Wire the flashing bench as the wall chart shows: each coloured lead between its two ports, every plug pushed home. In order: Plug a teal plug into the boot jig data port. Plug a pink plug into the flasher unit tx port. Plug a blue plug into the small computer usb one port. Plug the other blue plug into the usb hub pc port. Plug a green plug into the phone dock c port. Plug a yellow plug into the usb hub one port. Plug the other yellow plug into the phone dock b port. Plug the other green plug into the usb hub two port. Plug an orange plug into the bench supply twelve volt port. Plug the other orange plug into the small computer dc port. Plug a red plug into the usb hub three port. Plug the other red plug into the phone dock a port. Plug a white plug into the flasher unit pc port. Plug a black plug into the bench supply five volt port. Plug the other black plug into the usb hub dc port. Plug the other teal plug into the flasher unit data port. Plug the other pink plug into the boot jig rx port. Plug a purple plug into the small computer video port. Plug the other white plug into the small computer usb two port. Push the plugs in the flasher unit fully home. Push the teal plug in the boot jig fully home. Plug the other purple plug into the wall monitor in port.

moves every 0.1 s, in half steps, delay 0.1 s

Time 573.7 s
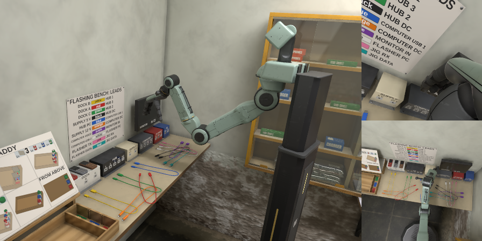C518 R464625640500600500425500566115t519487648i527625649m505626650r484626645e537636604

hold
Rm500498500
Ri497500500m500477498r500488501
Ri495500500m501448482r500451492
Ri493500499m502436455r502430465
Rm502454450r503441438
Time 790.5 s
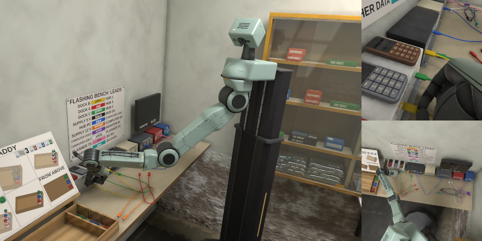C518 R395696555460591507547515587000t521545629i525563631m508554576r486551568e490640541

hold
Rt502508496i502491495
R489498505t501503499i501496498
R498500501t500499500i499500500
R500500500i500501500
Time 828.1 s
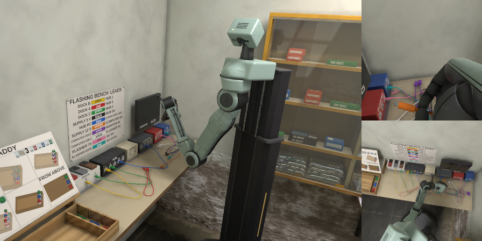C518 R482641668459579546574499567000t522546629i525563630m508553579r487551570e530663584

R424558441493480496500
R430568446493478496500
R444584460494478495500
R461598474494480495500
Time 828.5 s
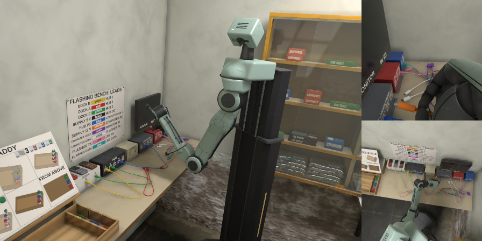C518 R466656655456582536563500578000t522546629i525563630m508553579r487551570e531666575

R473608485494480495500
R479612492494480495500
R480612496497486497500
R477606499
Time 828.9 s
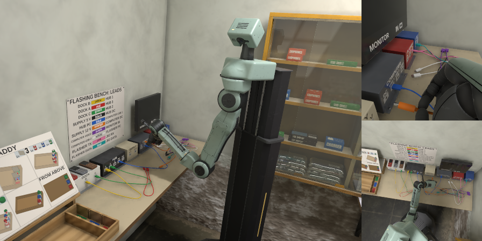C518 R460680651456586527552500586000t522546629i525563630m508553579r487551570e540669570

R459584510500498500500
R446556522
R456530521
R475514514
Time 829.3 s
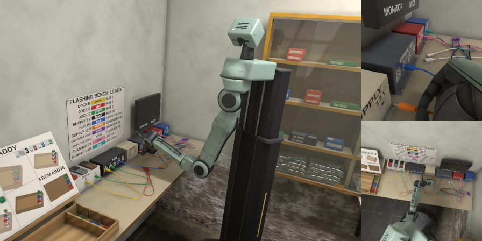C518 R451696653456586526550500587000t522546629i525563630m508553579r487551570e539669570

R492504507
Rt501503498
Ri500498499m500500501r500499501
Rm500500502
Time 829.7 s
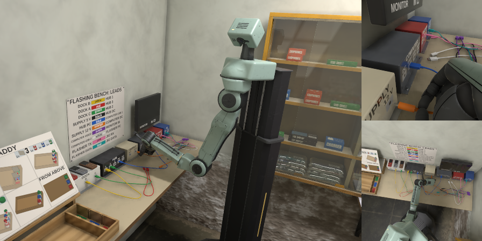C518 R449697654456586526550500587000t522545629i525563630m508553579r487551570e536668571

Rt500503499m500500503r500499502
hold
R498498501
R495498504497500497500
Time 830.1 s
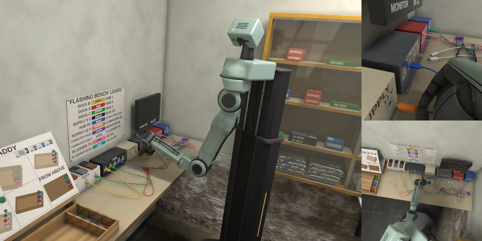C518 R449697654456586526550500587000t522546629i525563631m508553582r487550572e536668571

R489498505
R485500506
R489500505499500498500
hold
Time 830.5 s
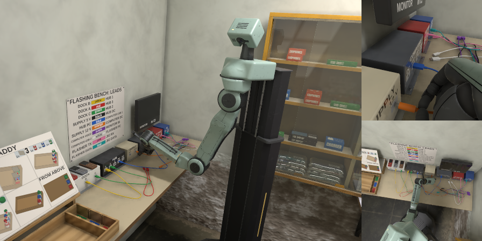C518 R447697656457587525550500586000t521546629i525564631m508553582r487550572e533667573

hold
hold
R490500503
R485500506t502505498i501495498
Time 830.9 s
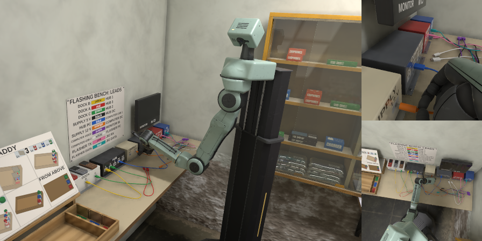C518 R446697656458587525550500586000t521546629i525564631m508553582r487550572e533667573

R481498508t502507496i501493496m500500498r500501499
R479496508t502508496i501492496m500500497r500501498
R473496508i502491495m500500497r500501497
R473498508t502509496m500500497r500501497
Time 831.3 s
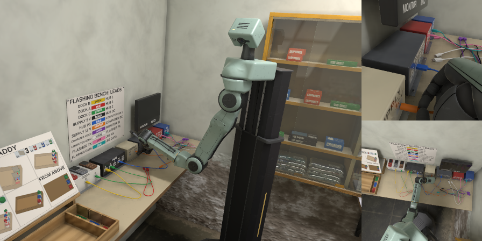C518 R444697657458587525550500586000t521546629i525564631m509553579r487550571e531666574

R475498507i502490495
hold
hold
R489498505i502491495m500501499r500500499
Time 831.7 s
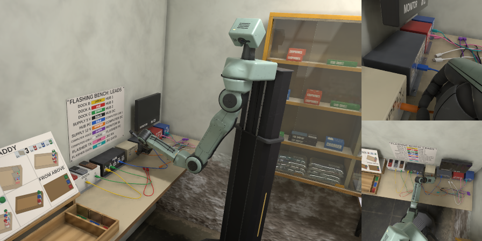C518 R444697657458587525551500586000t521547628i525565631m509553577r487551569e529665574

R499500502t502503497i501496497m500500503r500499503
R501502502t501496499i499505499m499500507r500499506
Rt501492501i499509500m499497510r500496509
Rt501492501i499510501m500499508r500498508
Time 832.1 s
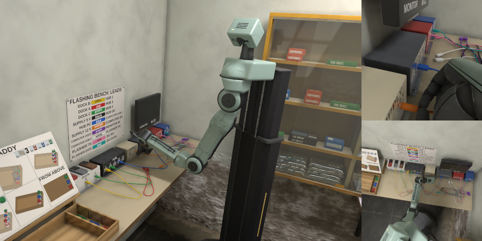C518 R444697657458587525550500587000t522545627i525566630m508553582r487550573e531666574

Rm500500506
hold
hold
Ri500499500r500500501
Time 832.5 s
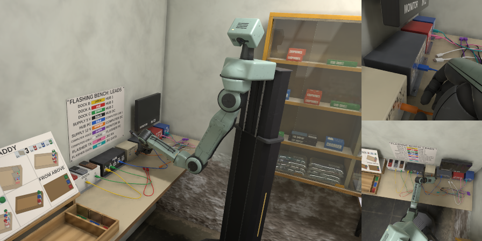C518 R444697657458587525550500587007t523538629i524575631m508552589r487548579e530666574

hold
Rt500501500
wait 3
Rt499498500i499502500
Rt499497500i499503500
Rt500497500
hold
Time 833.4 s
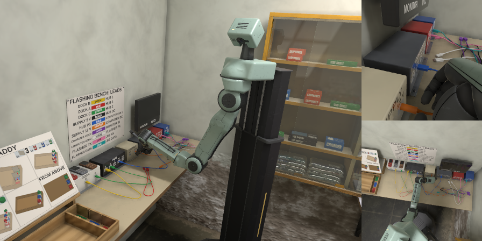C518 R444697657458587525550500587009t522537629i523576631m508553590r487548580e531666574

R499496498
R503484497
R509468495
R520456490
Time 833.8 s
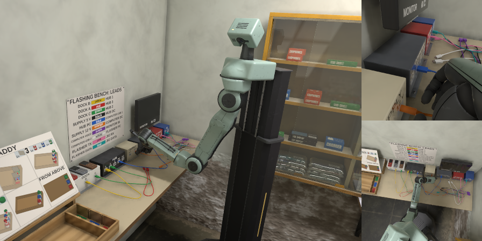C518 R445694656458587525550500586010t522536629i523577631m508553590r487548580e531666574

R531454485500496500500
R540472482500478500500
R549492481499460498500
R553500480499452498500
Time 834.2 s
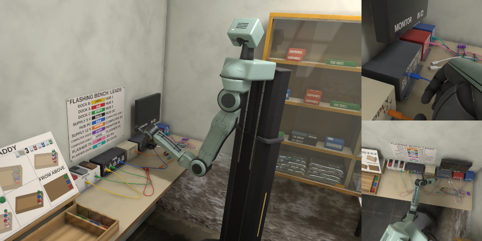C518 R452687653455587520540500592010t523536629i523577631m508553590r487548580e536668572

R552502478498452499500
R550502479499452498500
R550502479500452500500
R550500479500452500500
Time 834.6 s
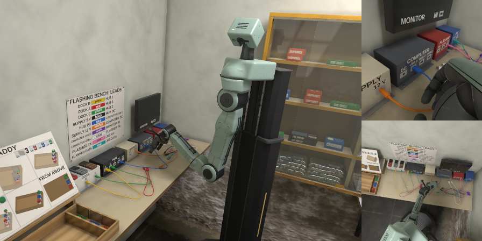C518 R463687648453588502504500600010t523536629i523577631m508553590r487548580e552672565

R550500479499452498500
R550502479499452498500
R548502479499452498500
R548504479501452498500
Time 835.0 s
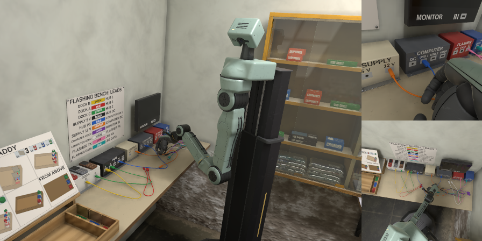C518 R475688643456589485468500595010t523536629i523577631m508553590r487548580e560672560

R549506481502452499500
R545516482499452498500
R535528485499450498500
R519544492499450498500
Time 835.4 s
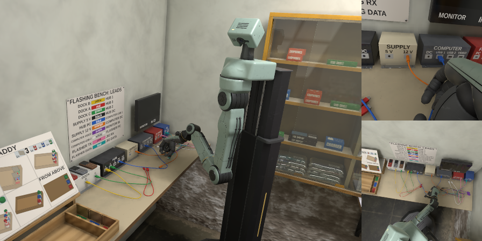C518 R485690638465589472436499577010t523536629i523577631m508553590r487548580e561672560

R506548498499456498500
R500528500499474498500
R500508500
R500500500
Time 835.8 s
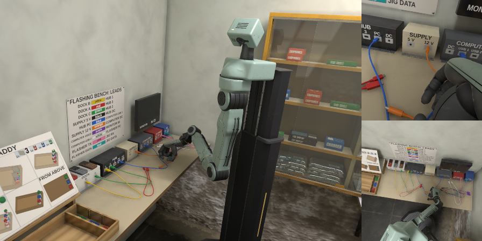C518 R487697637474590464418500558010t523536629i523577631m508553590r487548580e559672567

hold
hold
hold
hold
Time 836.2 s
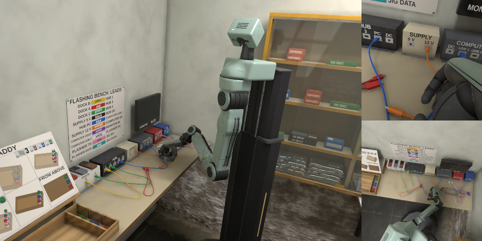C518 R487697637474590464419500558010t523536629i523577631m508553590r487548580e559672567

R500502500
hold
hold
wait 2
R489522483
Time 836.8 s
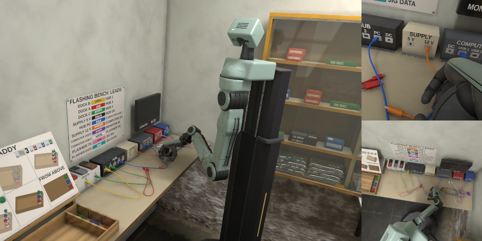C518 R487698637474590464419500558010t523536629i523577631m508553590r487548580e559672567

R478542467
R482542474
R493532492
R500518500
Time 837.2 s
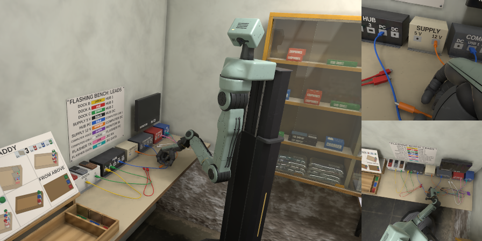C518 R484704633475590464419500558010t523536629i523577631m508553590r487548580e560672563

hold
hold
Rt498500501
hold
hold
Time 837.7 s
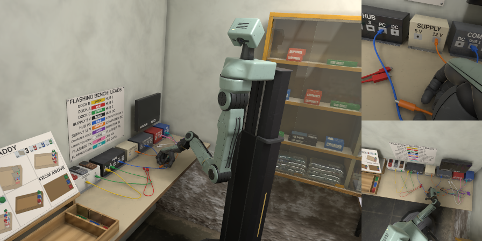C518 R484706633474590464419500558010t523536628i523577630m508553590r487548580e560672562

Rt499504500i501496500
hold
Ri501495500
Ri500496501
Ri500496501
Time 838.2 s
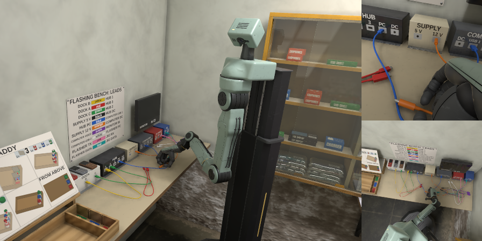C518 R484706633474590464419500558005t524539628i524573630m508553590r487548580e560672562

Rt498502501i500496501
Rt498503500i500495500
Rt499504500i500495500
Rt499504500i501495500
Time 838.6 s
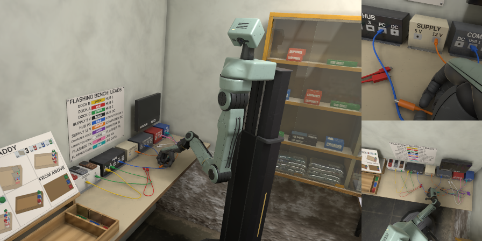C518 R484706633474590464419500558001t523540628i525568631m508553590r487548580e560672562

Rt499504501i501495500
Ri501496500
Rt499504501i500496499
Rt499504500i500500499
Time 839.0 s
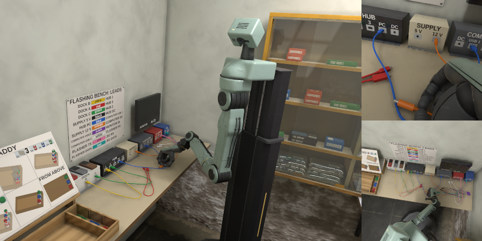C518 R484706633474590464419500558000t523544628i526563631m508552589r487548580e560672562

Rt499501499i500498498
Rt499503498i501495497m500500498r500500497
Rm500500496r500500496
hold
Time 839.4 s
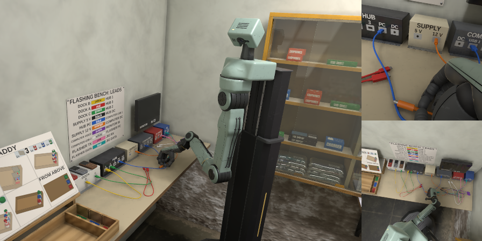C518 R484706633474590464419500558000t523544628i525563630m508553589r487548579e560672562

Rt500504499m500500496r500500496
Rt500505499i501495498m500500496
Rm500500496r500500497
Rm500500496r500501497
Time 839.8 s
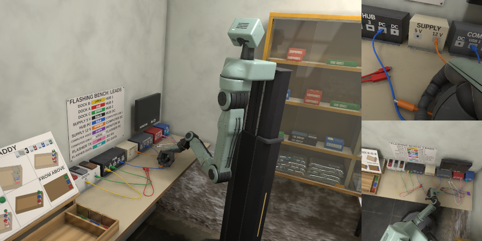C518 R484706633474590464419500558000t524544628i526562630m508553584r487548574e560672562

R499502498m500500496r500501497
R499494498r500501497
R499480498t499504498m500500497r500501497
R500464500t499503499i500497498m500501498r500501498
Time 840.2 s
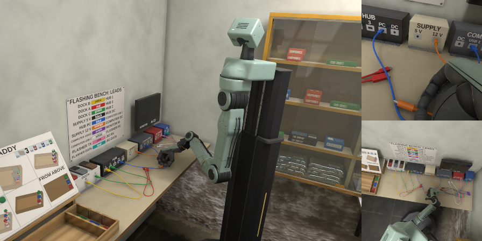C518 R484705633474590464419500558000t523544629i526562631m508553579r487549571e560672562

R498442501499500502500m500500501r500501501
R494414502492500507500m500500503r500500503
R486396502483504511500m500500504
R478392502476514518500r500499502
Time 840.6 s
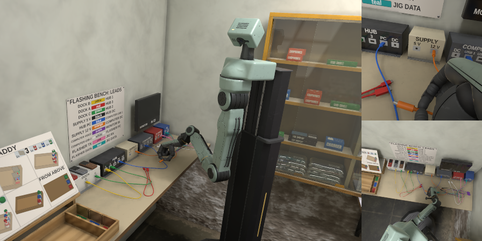C518 R483692633472588462419499559000t523544629i525562631m508553579r487550570e559672566

R470392503474524524500
R465392500474530526500
R464392498477532528500i501496498
R465394500479532529500t500504498m500500499r500501499
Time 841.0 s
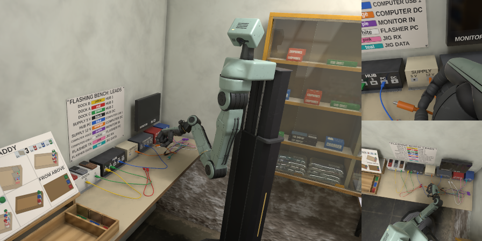C518 R476668632452574453430499571000t523544629i525562631m508553581r487549572e557671571

R463394501480532531500m500500498
R463394501481532533500r500501498
R465392500483532534500
R464392498487532533500
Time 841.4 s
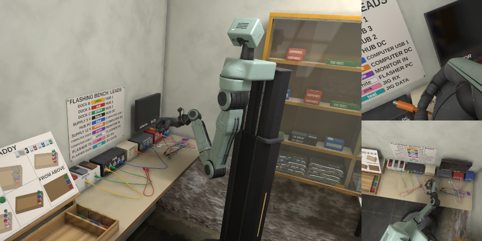C518 R467644632427554458449498586000t523544629i525562631m508553580r487550571e556671572

R462394499489532534500
R463394501492532536500
R472426510495534526500
R488494531501534504500
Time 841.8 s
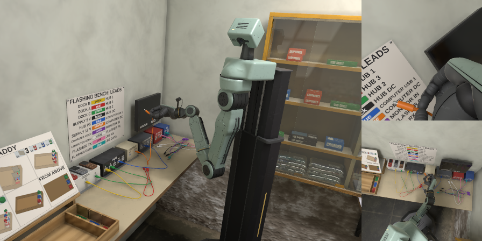C518 R458619633408530474472497596000t523544629i526562631m508553579r487551570e553671572

R505556544504534484500
R516588545503534474500
R519602544501536468500
R521606542500536465500
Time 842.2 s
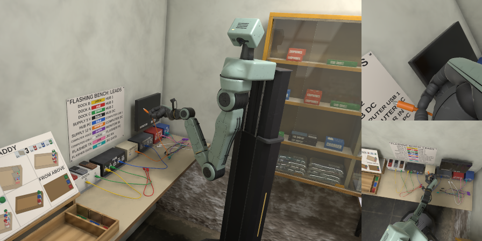C518 R458626642407537498496496600000t523544629i526562631m508553579r487551570e554672567

R521606542497536463500
R521606544495536464500
R519606544494536464500
R519606544490536466500
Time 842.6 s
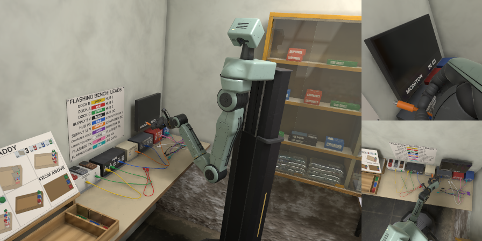C518 R463650653422559520522495597000t523544629i526562631m508553579r487551570e555672564

R519604542488534466500
R519606542488530466500
R511608538486524467500
R498610530483514465500
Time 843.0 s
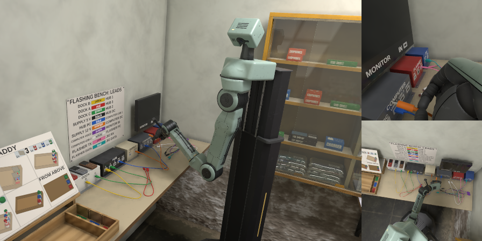C518 R467673663445577532543494590000t523544629i526562631m508553579r487551570e549671567

R477596528485506471500
R453568531490502482500
R447542526
R463522517
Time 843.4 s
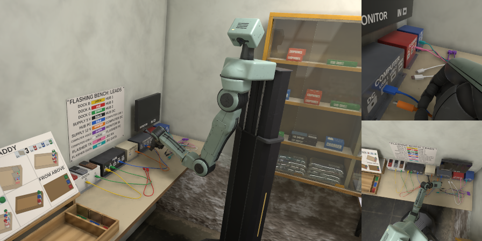C518 R463694669464589527548493587000t523544629i526562631m508553579r487551570e539668575

R483510507
R494500502
Rt499503499i500497498
R500500500m500500501r500499501
